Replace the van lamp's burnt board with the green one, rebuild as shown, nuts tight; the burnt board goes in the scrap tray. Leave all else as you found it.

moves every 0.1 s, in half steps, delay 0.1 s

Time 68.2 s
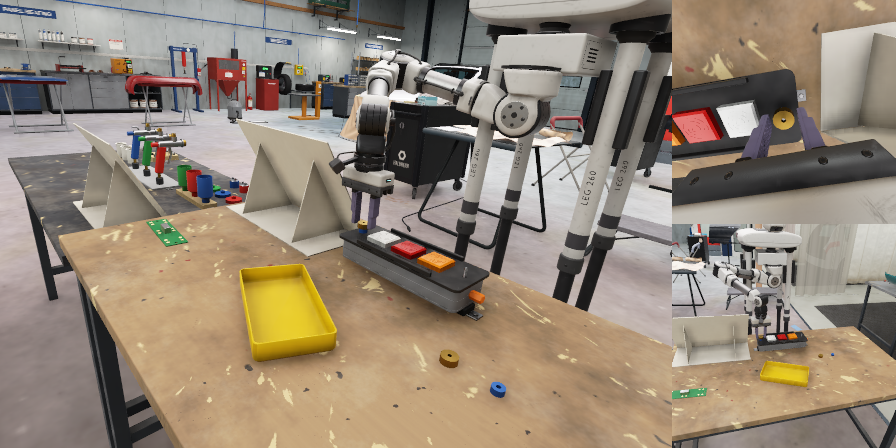C520 R520580463500600500437500578036e540495548

hold
hold
hold
R500500500500482500500
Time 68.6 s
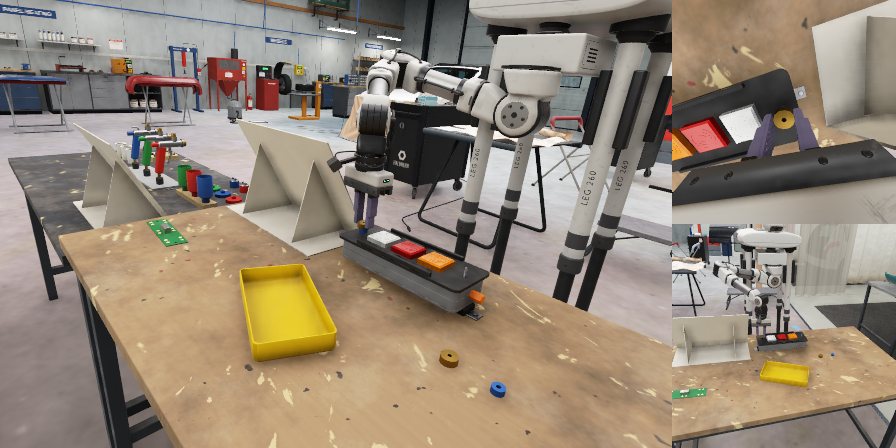C520 R520580463500600500440499580028e540495548

R500500500500442500493
R500500500500406500504
R500500500500390500500
R500500500500388500500
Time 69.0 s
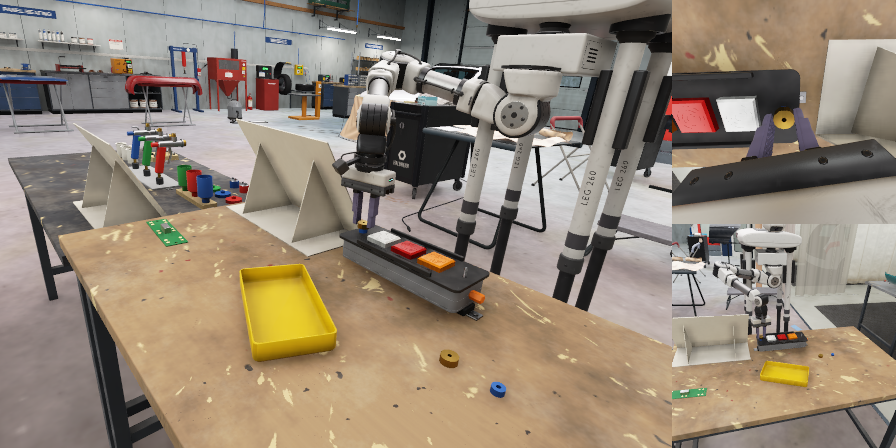C520 R520580463500600500410500543027e540496548

R498500500500390500500
R498500500502390500500
R498500500502388500500
R498500500500388500500
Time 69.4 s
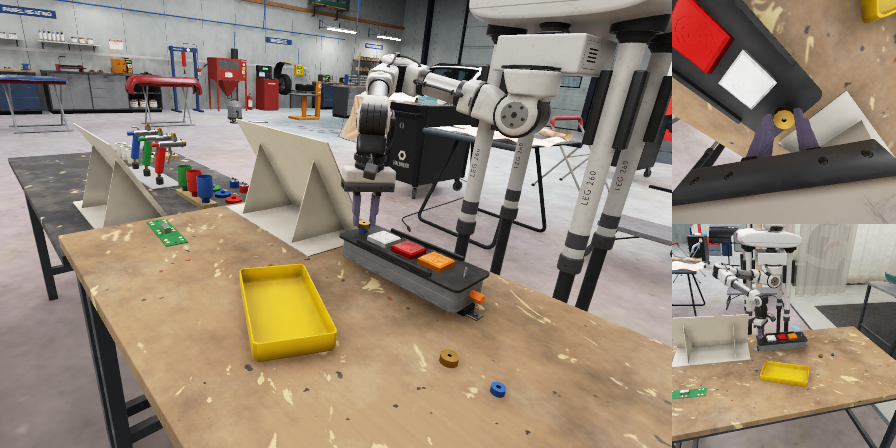C520 R520580463500600500407500464027e539498549

R498500500500390500500
R498500500500390500500
R498500500500388500500e500514506
R498500500500388502500
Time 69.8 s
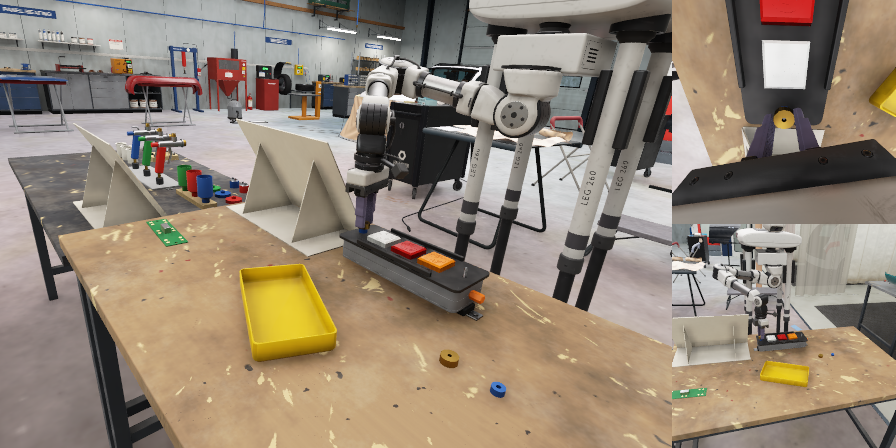C520 R520580463500600500463500407027e540500549

R498500500500390502500
R498500500500390500500
R498500498500390500500
R498500498500388502500
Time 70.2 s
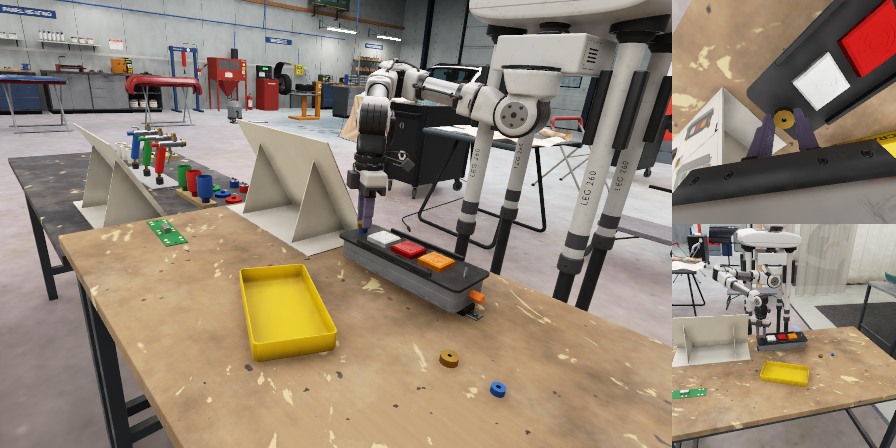C520 R520580463500600500542500409027e540502550

R498500498500388502500
R498500498500406502500
R498500498500448502500
hold
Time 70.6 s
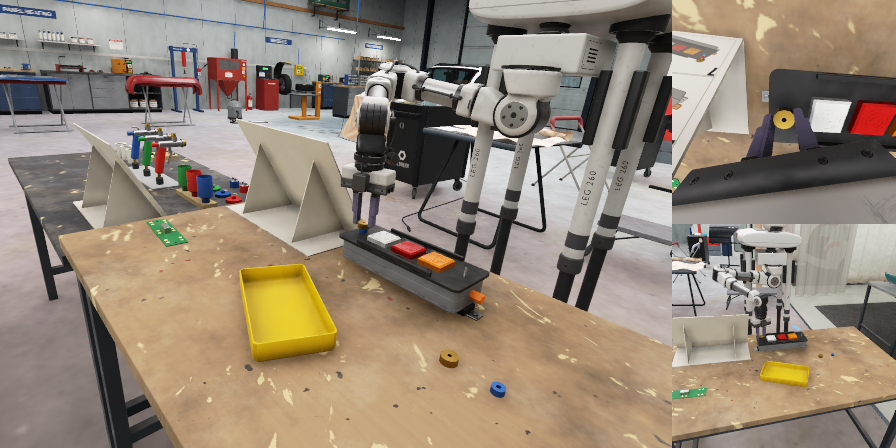C520 R520580463500600500591500459027e540503550

hold
R498500498500500500510
R498500498500500500509
hold
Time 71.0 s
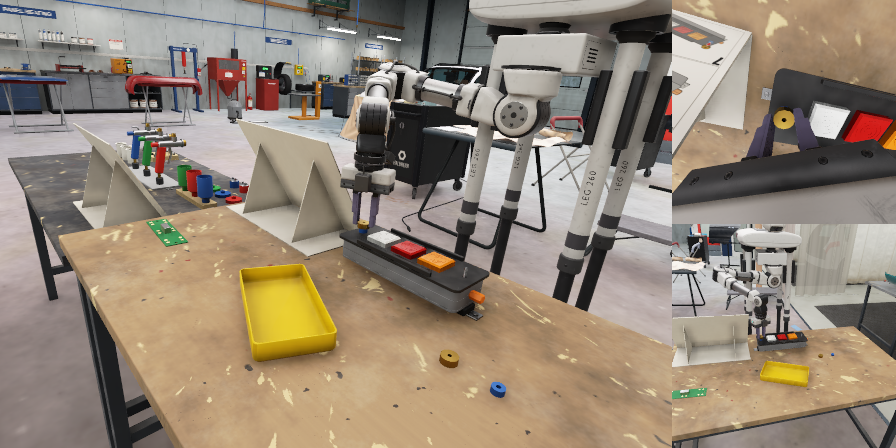C520 R520580463501600500592500462029e539503550

hold
R500500500500504502500
R500500500500538500500
R500500500500580500500
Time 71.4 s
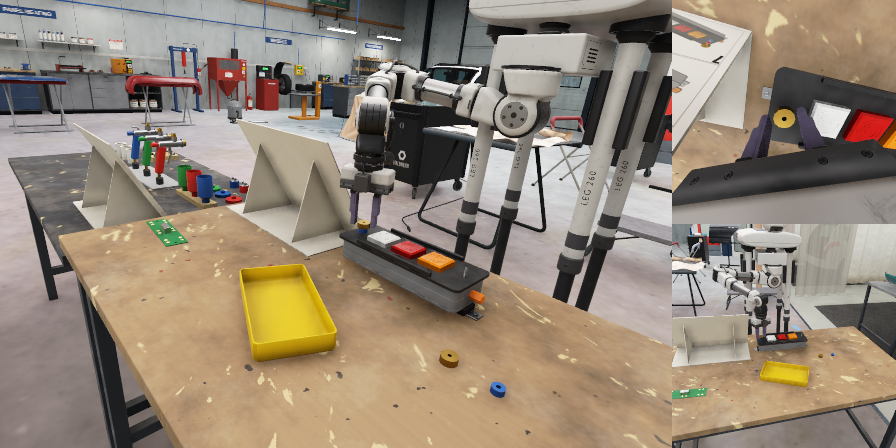C520 R520580463500600500591500458036e539502550

R498500500500604500500e500500502
R500500500500610500500
R500500500500612500500
R500500500500610500500
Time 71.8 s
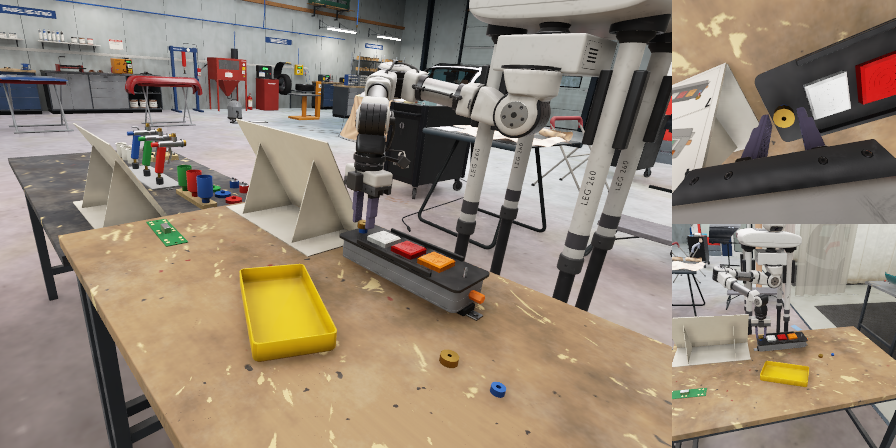C520 R520580463500600500538500407036e539502549

R500500500498610500500
R500500500498612500500
R500500500500612500500
R500500500500610500500
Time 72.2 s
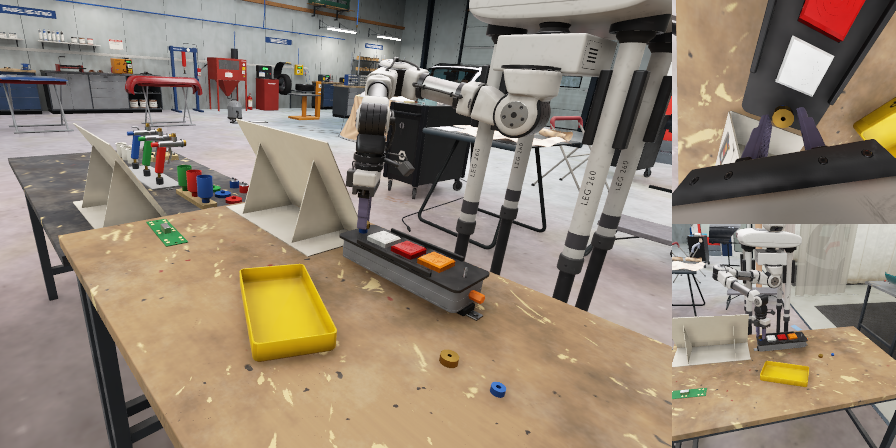C520 R520580463500600500458500409036e539500549

R500500500498610500500
R500500500498612500500
R500500500500612500500
R500500498500610500500
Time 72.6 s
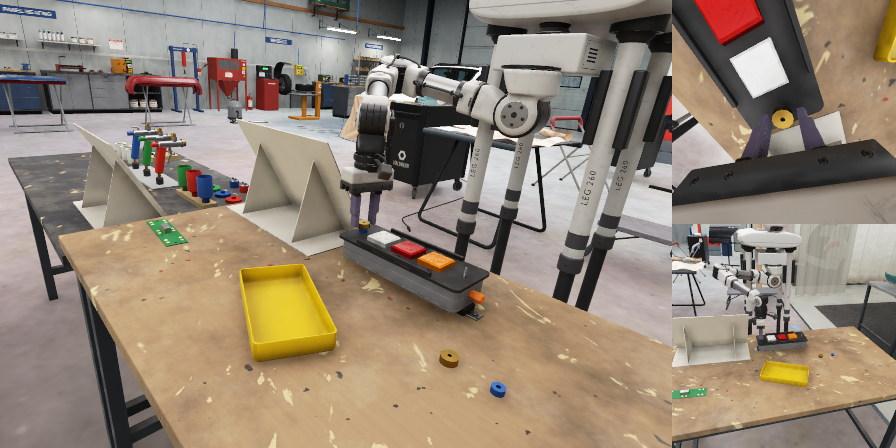C520 R520580463500600500405500468036e540498548

R500500498498610500500e500498498
R500500500498610500500
R500500502500612500500
R500500500500608500485
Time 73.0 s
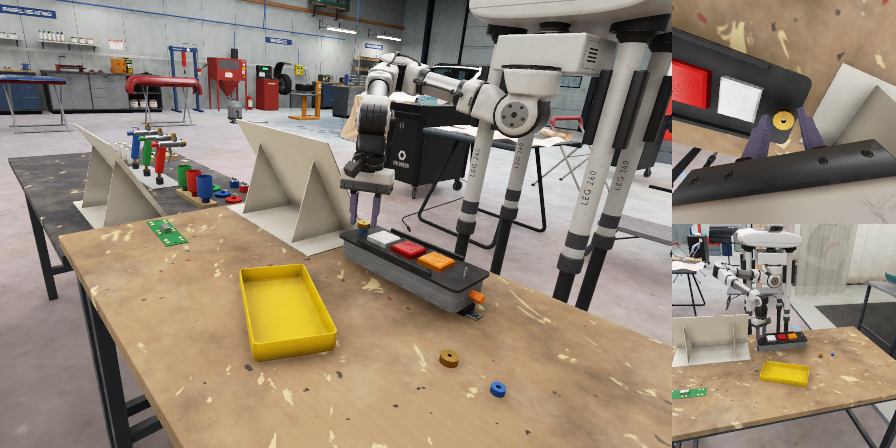C520 R520580463500600500411500546036e540496548

R500500500500574500500
R502500500500532500500
hold
R500500500
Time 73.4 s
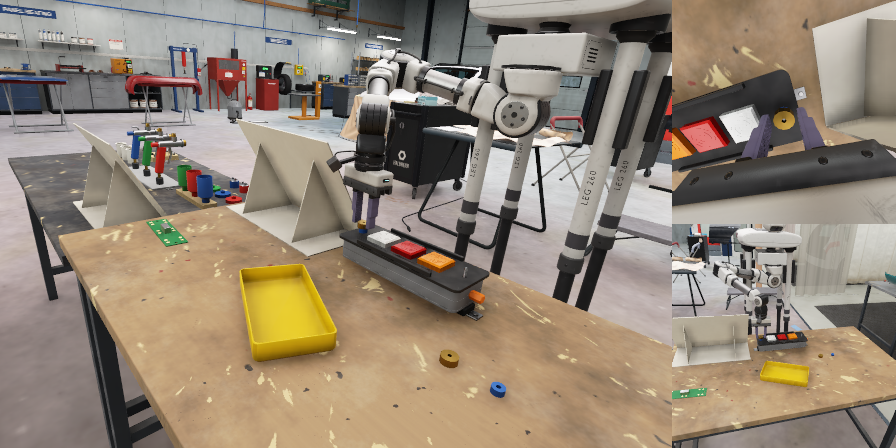C520 R520580463499600500440499580028e540495548

hold
R500500500500496498500
R500500500500462498493
R500500500500420500504
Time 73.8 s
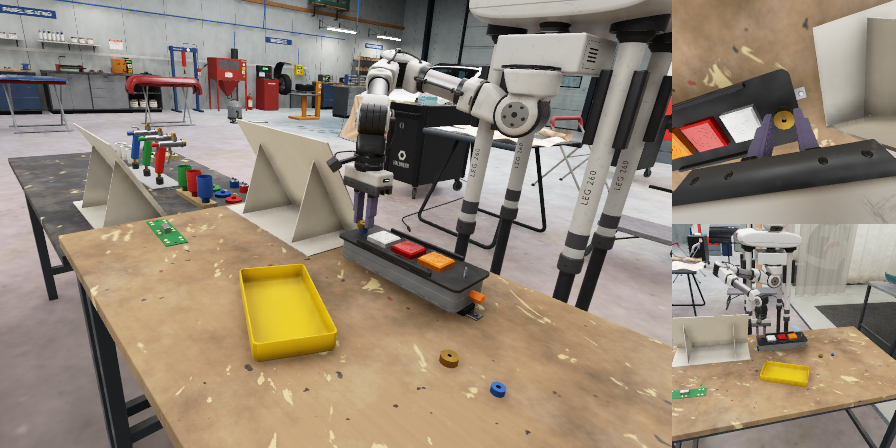C520 R520580463500600500432500573027e539495548

R500500500500396500500
R500500500500390500500
R498500500500390500500
R498500500500390500500
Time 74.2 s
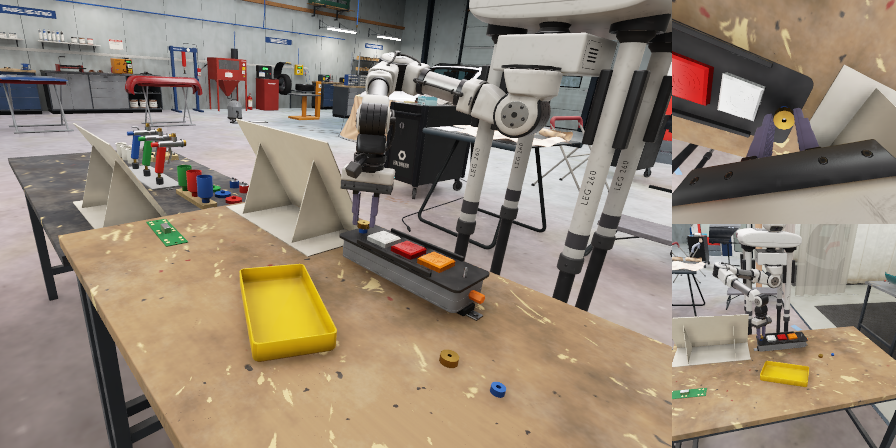C520 R520580463500600500400500504027e539497548

R498500500500388500500
R498500500500388500500
R496500500500388500500
R496500500500390500500
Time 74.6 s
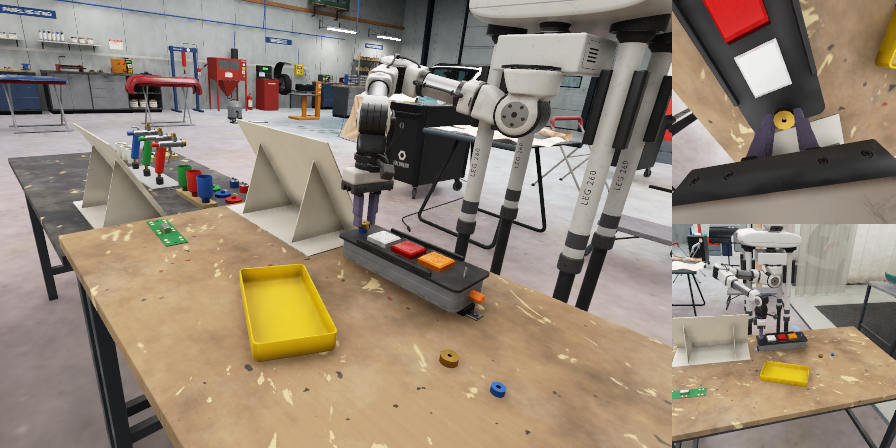C520 R520580463500600500429500429027e539499549

R496500500500390502500e500514504
R496500500500388502500
R496500500500388502500
R496500498500390502500
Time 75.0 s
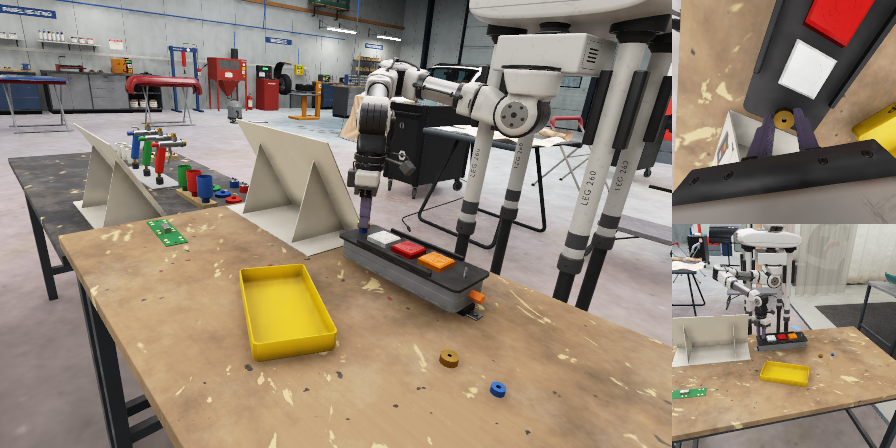C520 R520580463500600500503500400027e540501550

R496500498500390502500
R496500498500388502500
R496500498500388502500
R496500498500392502500
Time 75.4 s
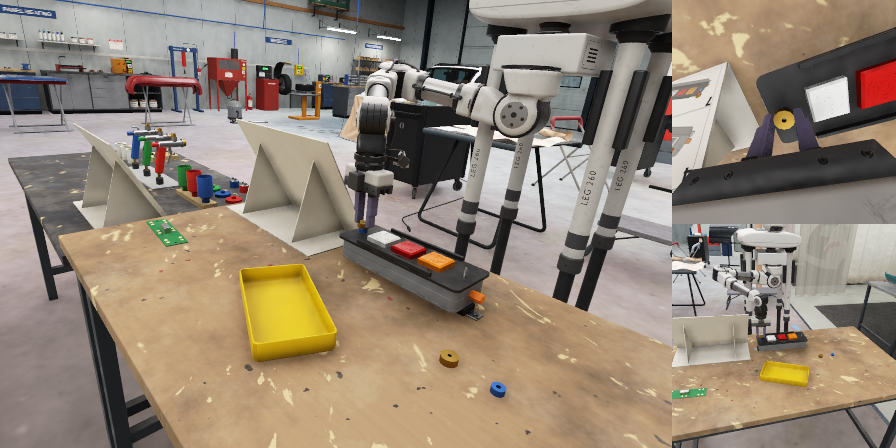C520 R520580464500600500574500433027e540502550

R496500496500426502500
R496500496500468502500
hold
hold
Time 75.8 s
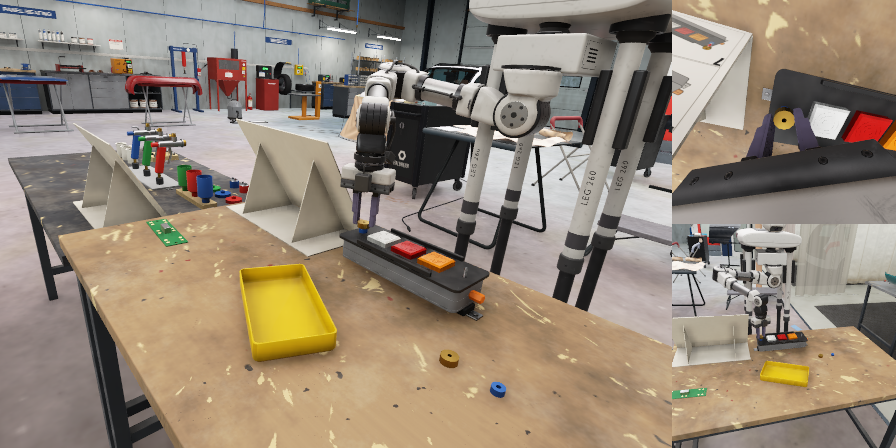C520 R520580464500600501592500462027e539503550

R500500500500500500500
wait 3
R500500498500500500510
R500500500500500500509
hold
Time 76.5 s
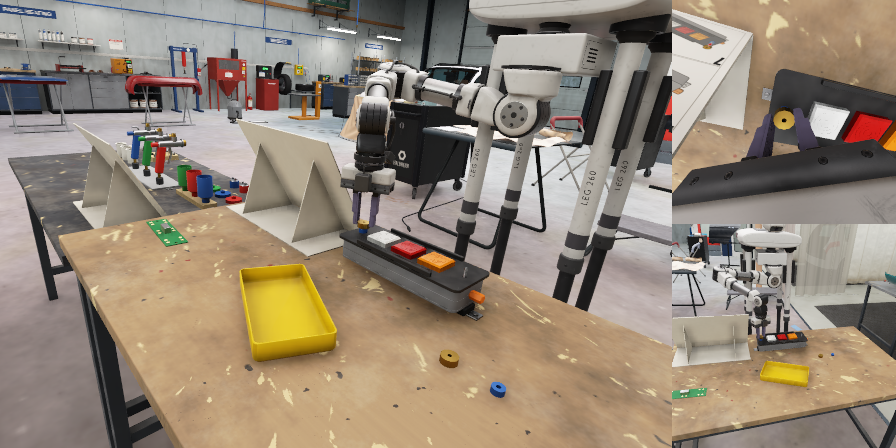C520 R520580464500600501593500462029e539502550

hold
hold
R498500498498530500500
R498500496498574502500
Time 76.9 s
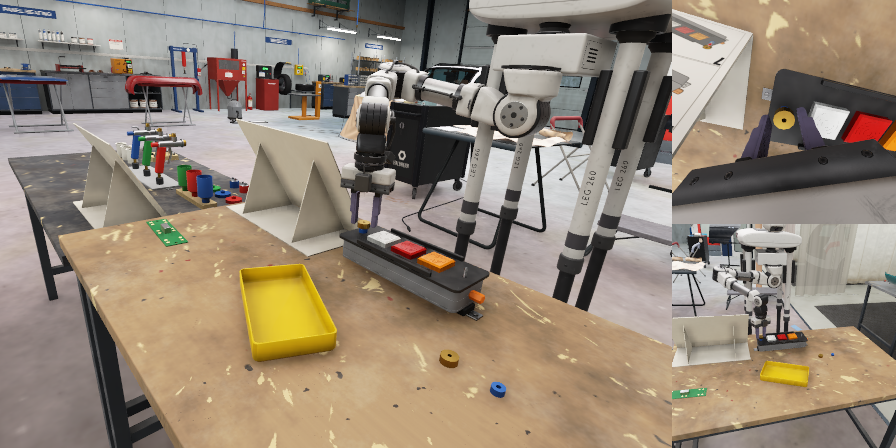C520 R520580464500600500592500460036e540502550

R498500498500602500500
R498500500500610500500
R498500500500612500500
R500500500500610500500
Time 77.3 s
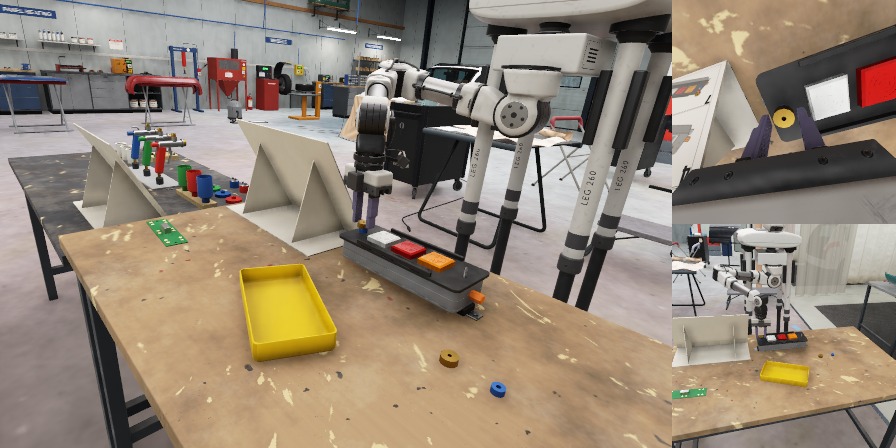C520 R519580463500600500541500409036e539501549

R502500500498610500500
R502500500498612500500
R500500500500612500500
R500500500500610498500
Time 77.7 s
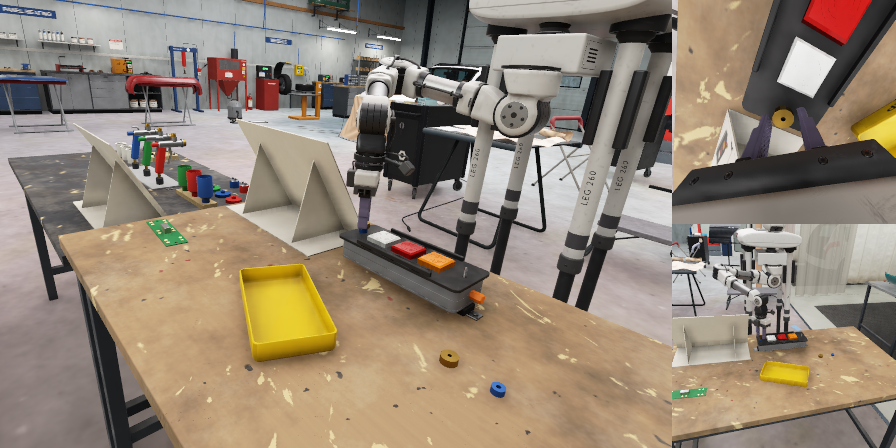C520 R520580463500600500462500407036e539498549

R500500500498610500500
R500500500498612500500
R500500500500612500500e500496498
R500500500500610500500
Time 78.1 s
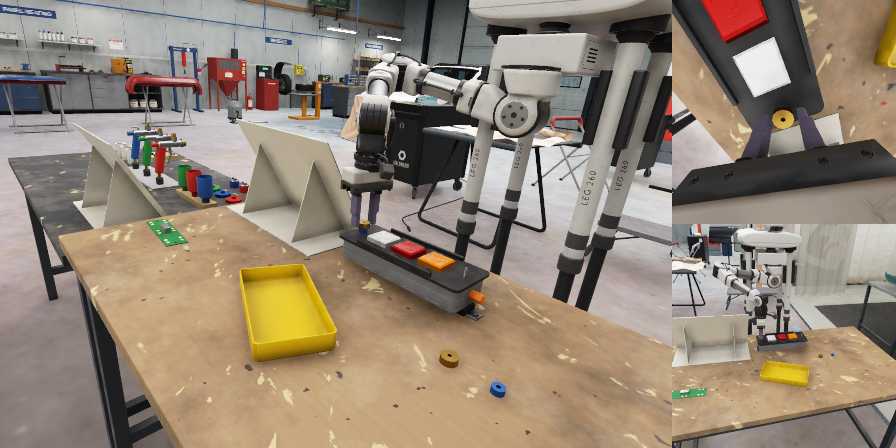C520 R520580463500600500407500464036e540497548

R500500498500610500500
R500498500500610500500
R500500500500612500500
R500500500498610500485
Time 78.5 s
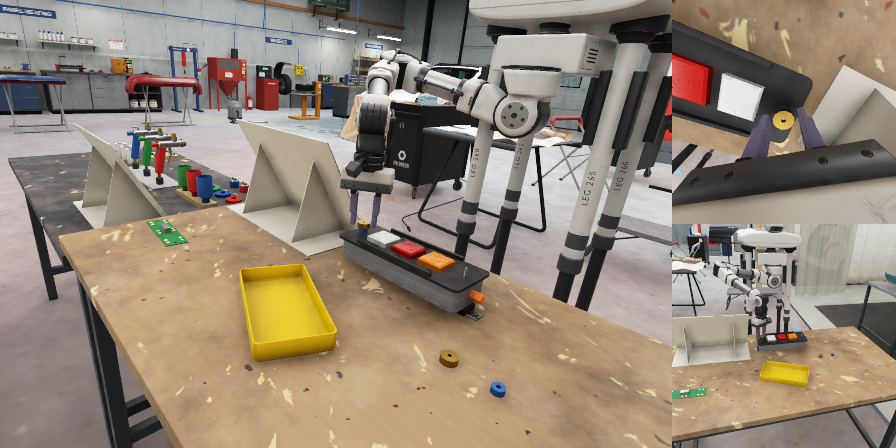C520 R520580463500600500410500543036e540494547

R500500500498582500500
R500500500500540500500
hold
hold
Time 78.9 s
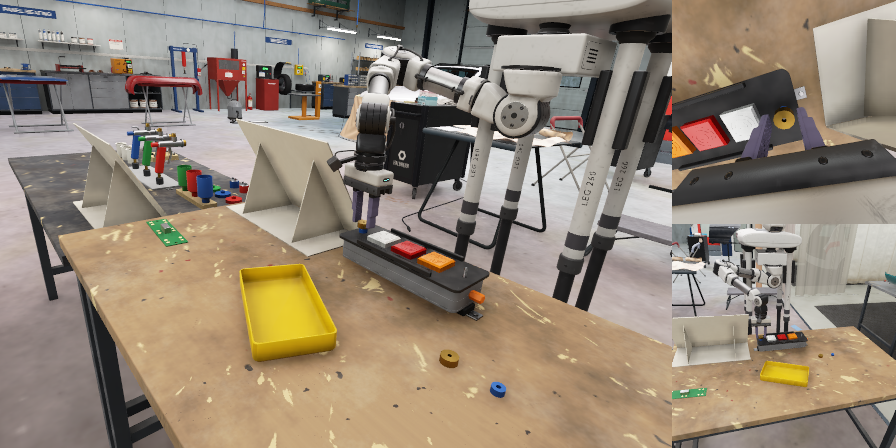C520 R520580463500600500440500580033e540493547

R500500500
hold
R500500500500470500493
R500500500500428500504
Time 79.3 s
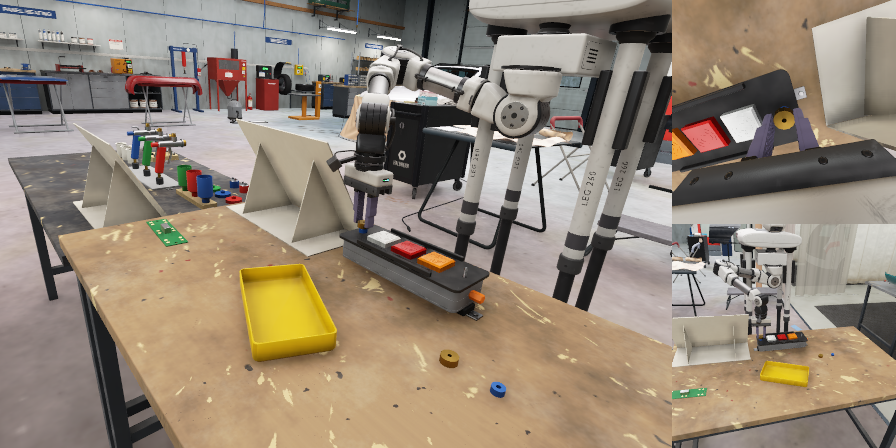C520 R520580463500600500434500575027e540493547

R500500500500400500500
R500500500500390500500
R500500500500388500500
R498500500500388500500
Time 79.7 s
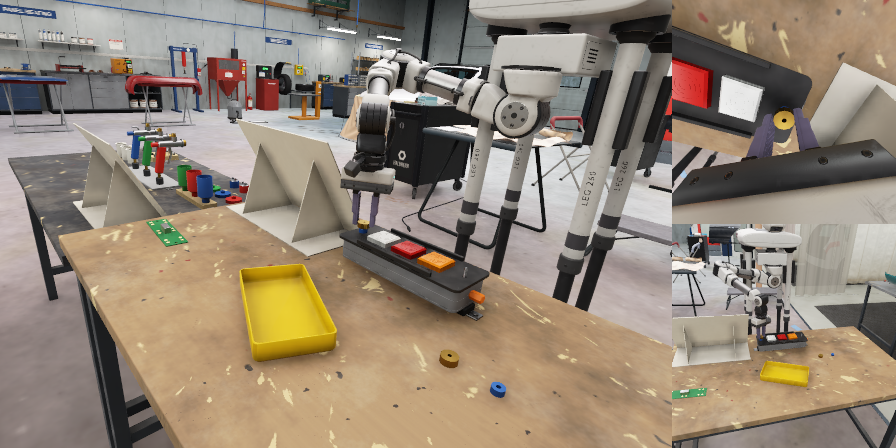C520 R520580463500600500400500507027e540496548

R498500500500390500500
R498500500500390502500
R496500500500388502500
R496500500502388502500
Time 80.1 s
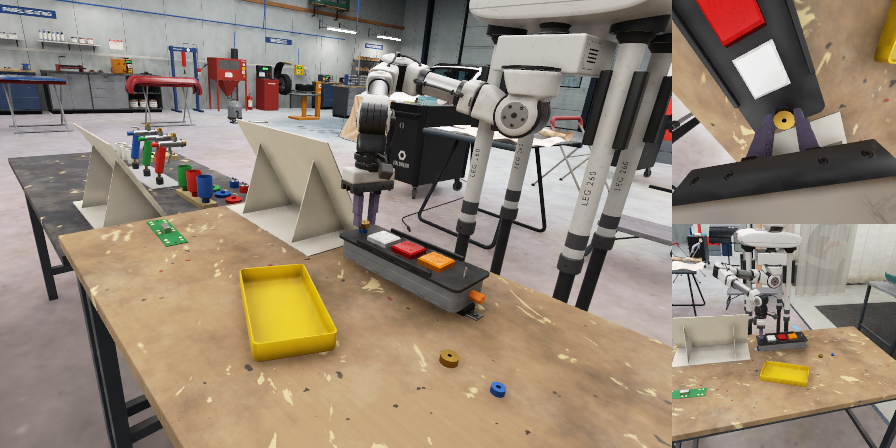C520 R520580463500600500426500432027e540498549

R496500500500390502500
R496500500500390502500e498518502
R494500500500388502500
R494500498500388502500
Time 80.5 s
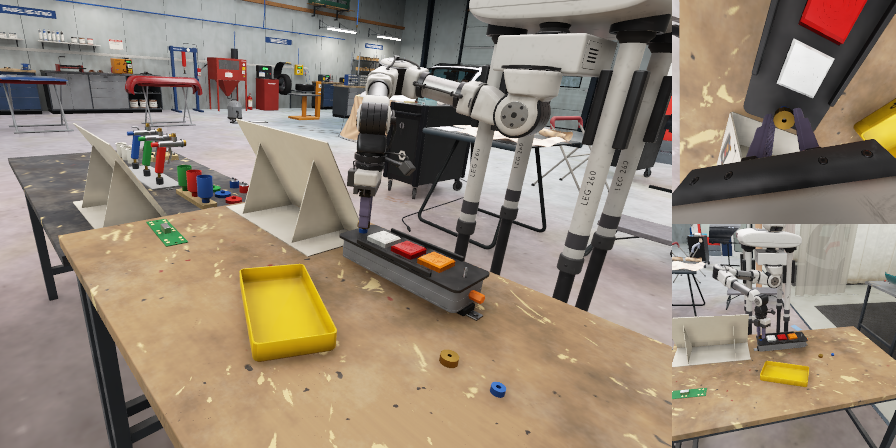C520 R520580463500600500499500400027e540501550

R494500498500390502500
R494498498500390502500
R494498498500388502500
R496498496500390502500
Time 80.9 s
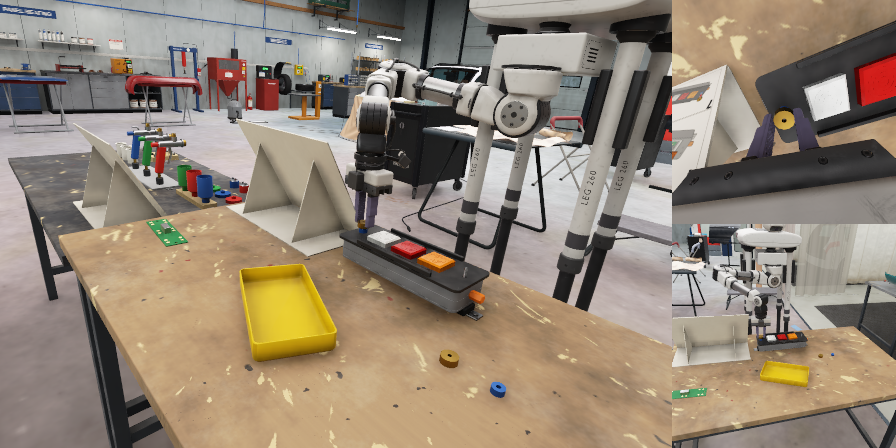C520 R520580464500600500572500430027e540502550

R496498496500418502500
R496500496498460502500
hold
hold
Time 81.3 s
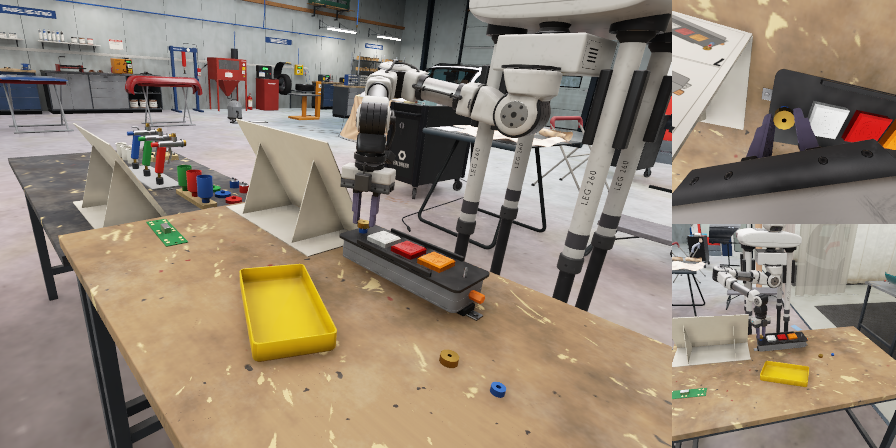C520 R520580464500600500592500462027e540502550

R500500500500500500500
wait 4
R500500500500500500510
R500500500500500500508
hold
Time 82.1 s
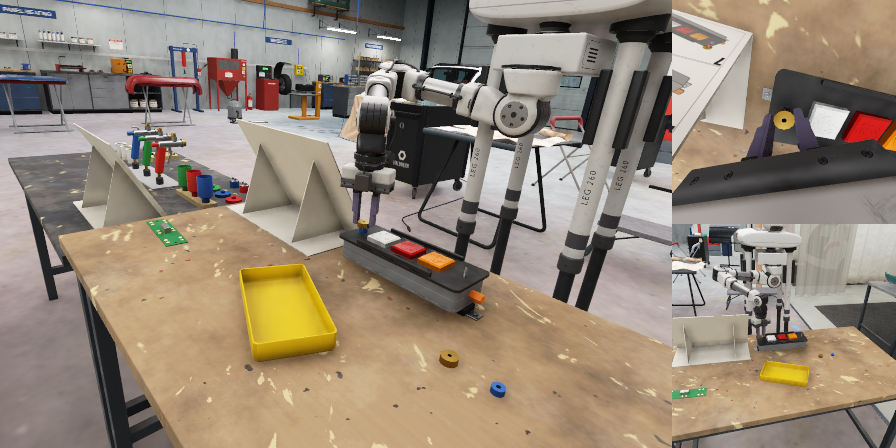C520 R520580464500600500593500462027e540502550

hold
hold
hold
R498500498500522500500
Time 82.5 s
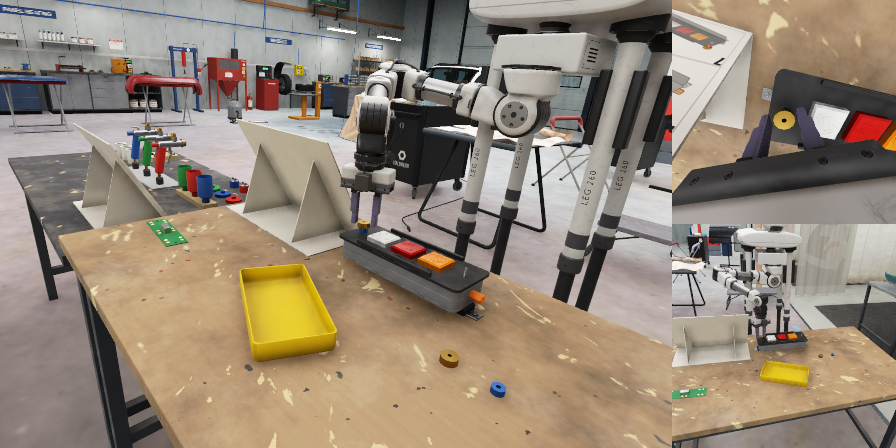C520 R520580464500600500592500462035e540502550

R498500496500564500500
R498500496500598500500
R498500498500610500500
R500500500500610500500
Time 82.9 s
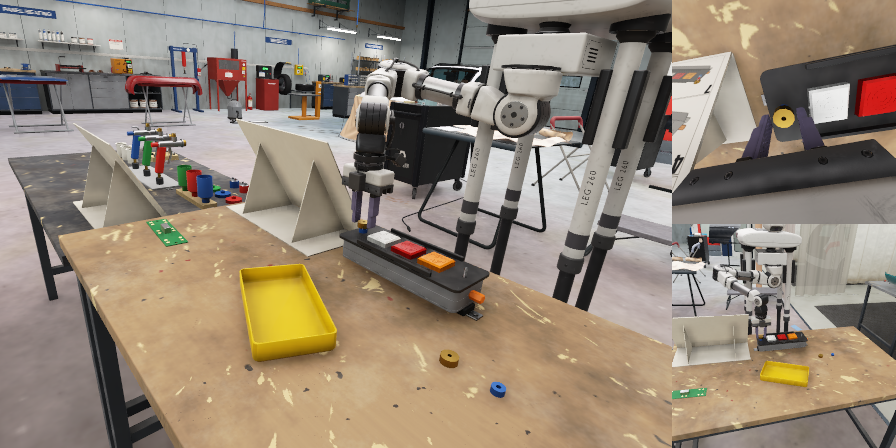C520 R520580463500600500554500416035e539501549

R500500500498610500500
R500500500498612500500
R500500500500612500500
R500500500500610500500
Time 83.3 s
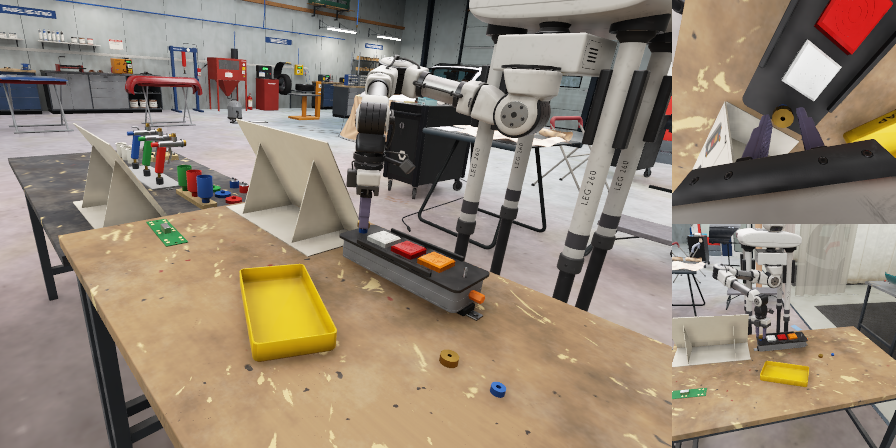C520 R520580463500600500476500403035e539499549

R500500500500610500500e500496500
R500500500500612500500
R500500500500612500500
R500500500498610500500
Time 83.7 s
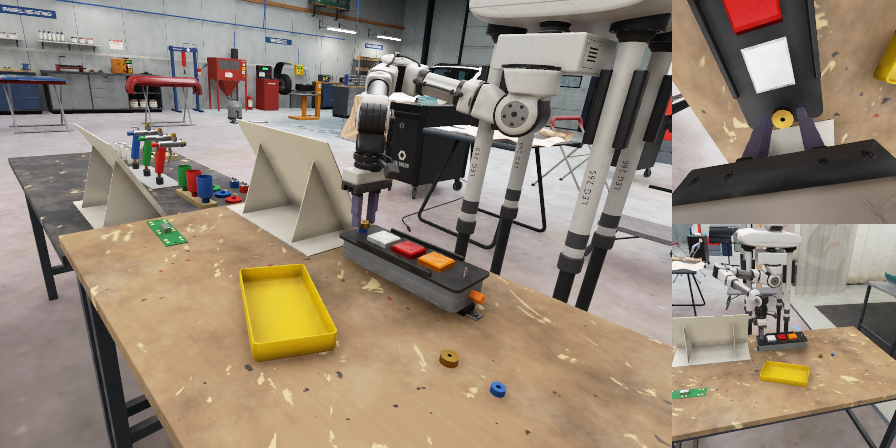C520 R520580463500600501413500451035e539497548

R500500500498610500500
R500500500500610500500
R500500500500610500500
R500500500500612500500
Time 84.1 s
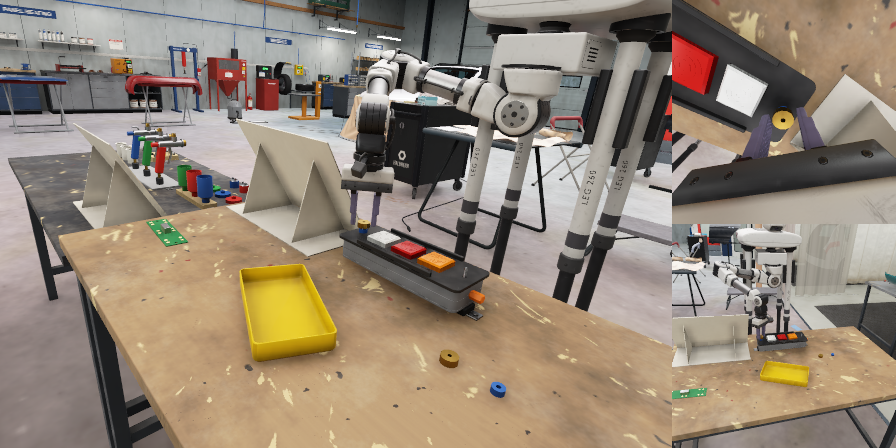C520 R520580463500600500404500529035e540494547

R502500500500612500500
R500498500500590500486
R500500500500548500500
hold
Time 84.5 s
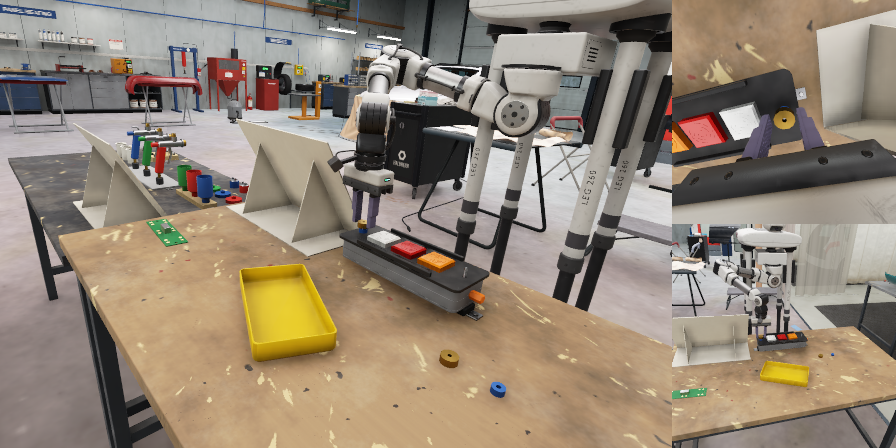C520 R520580463500600500439500579035e540492547

R500500500
hold
hold
R500500500500480500500
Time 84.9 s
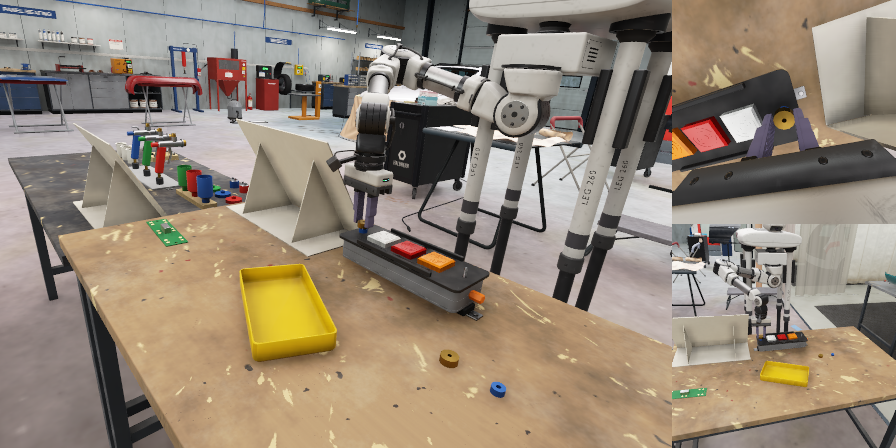C520 R520580463500600500440500580028e540492547

R500498500500436500493
R500498500500402500504
R500498500500392500500
R500498500500390500500
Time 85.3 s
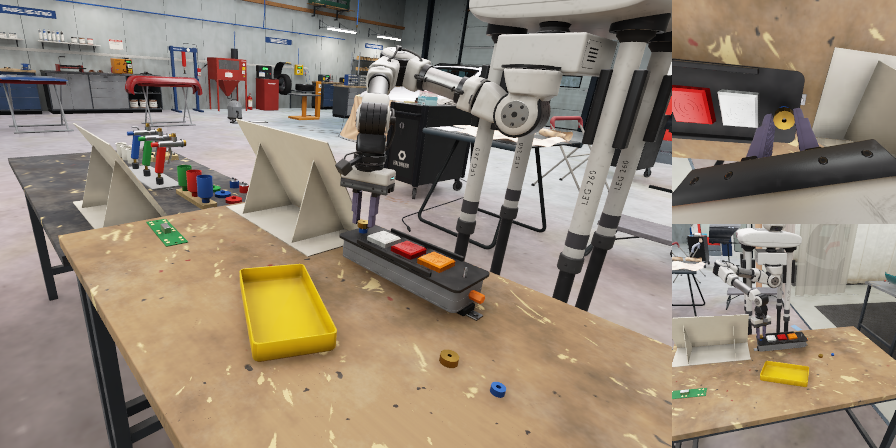C520 R520580463500600500405500531027e540494547

R498498500500388500500
R498498500500388500500
R498498500500390500500
R498498500500390500500e500516506
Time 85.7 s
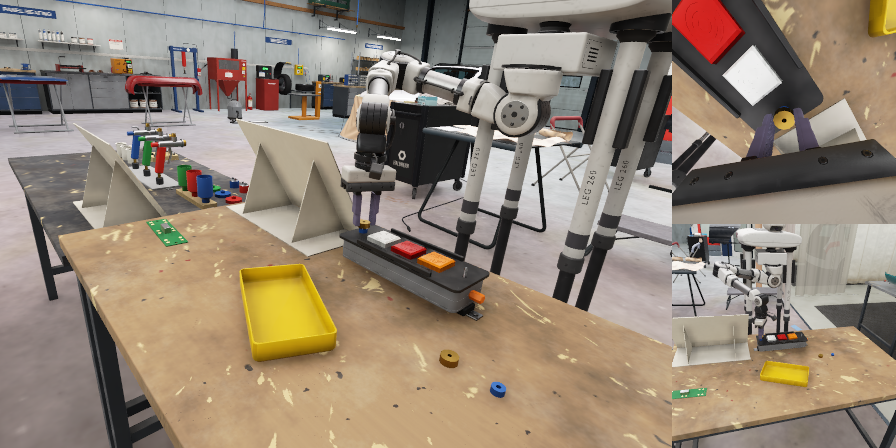C520 R520580463500600500412500452027e540496548

R496498500500390502500
R496498500500388502500
R496498500500388502500
R496498500500390502500
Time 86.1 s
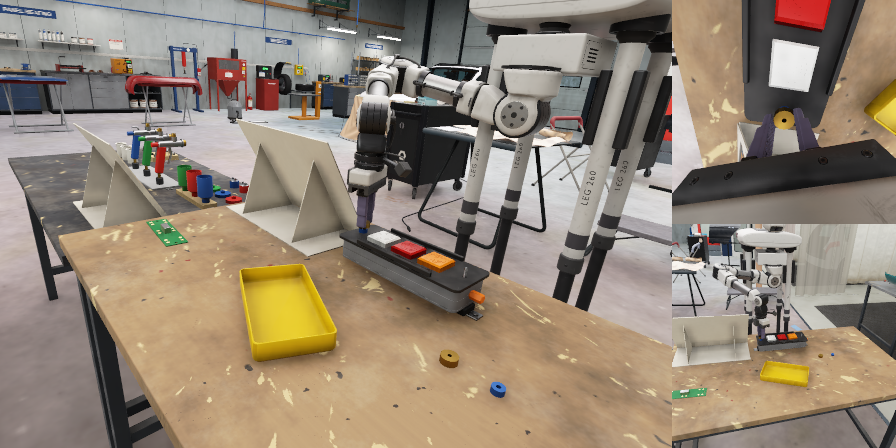C520 R520580463500600500474500403027e540499549

R494498500500390502500
R494498498500388502500
R494498498500388502500
R496498498500390502500
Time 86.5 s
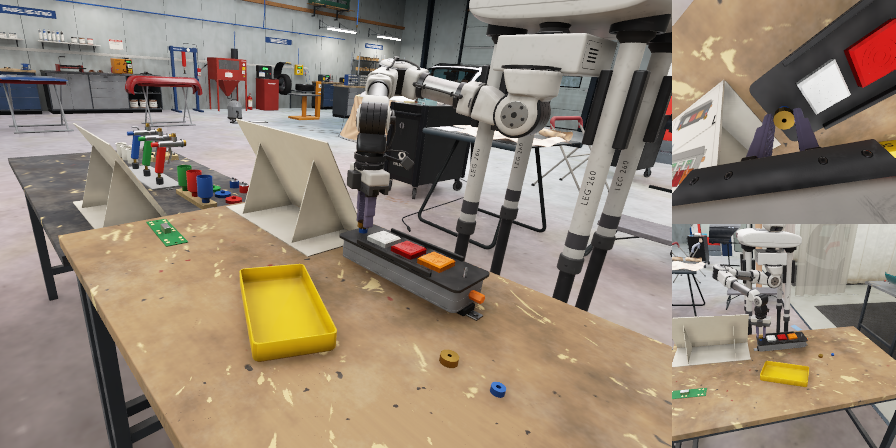C520 R520580464501600500553500415027e540501550

R496498498500390502500
R496498496500408502500
R496498496500452502500
R496498496498486502500
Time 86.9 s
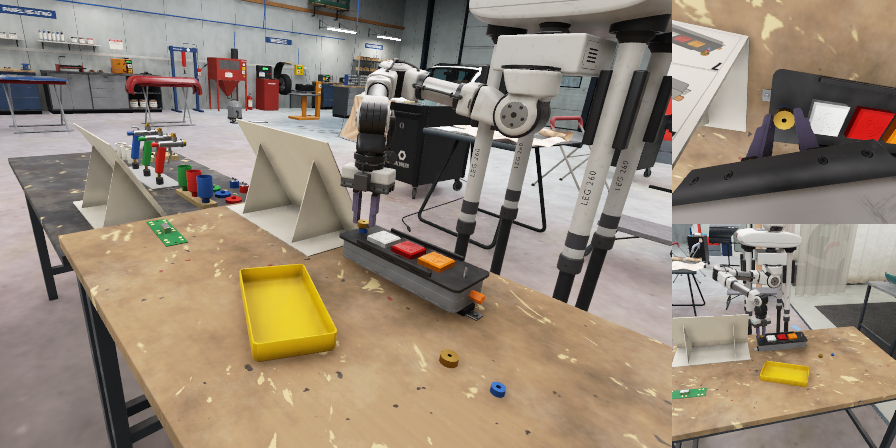C520 R520580464500600501592500461027e539502550

hold
hold
R500500500500500500500
hold
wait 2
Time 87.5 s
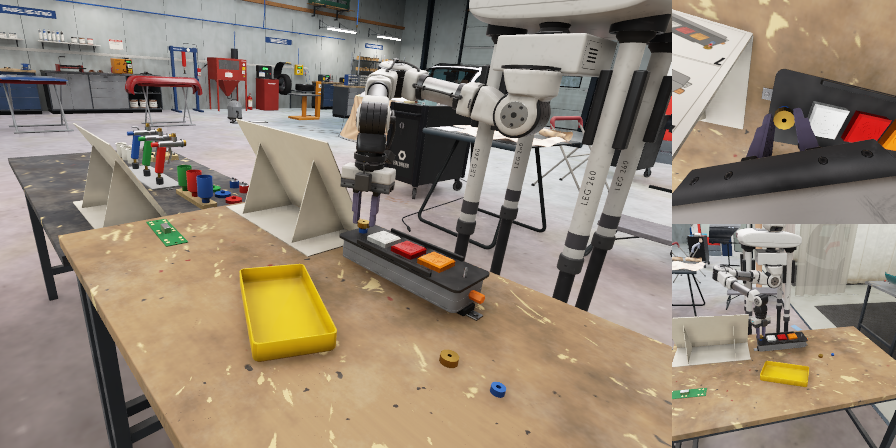C520 R520580464500600500593500462027e540502550

R500500500500500500510
R500500500500500500509
hold
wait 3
R500500498500514500500
